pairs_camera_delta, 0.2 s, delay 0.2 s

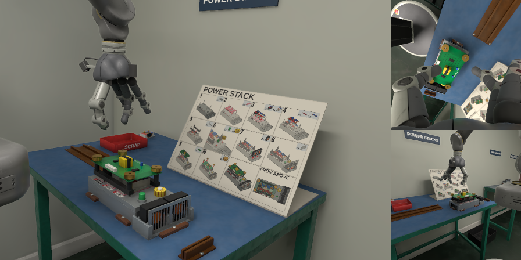R -218 -27 843, -6 97 24, 36 -21 91, 69, tips 0 -45 170, 30 122 159, 0 47 176, -30 125 157. Base. Camera 391, 6 -97 -24

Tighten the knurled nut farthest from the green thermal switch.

position x=-16 y=-36 z=-48 rotation rx=-0.5 ry=-0.1 rz=+0.2 grip=+10 thumb thumb_x=+0 thumb_y=-7 thumb_z=+5 index index_x=+0 index_y=+3 index_z=-3 middle middle_x=+0 middle_y=+3 middle_z=+2 | base forward=+0 left=+0 turn_left=+0.0
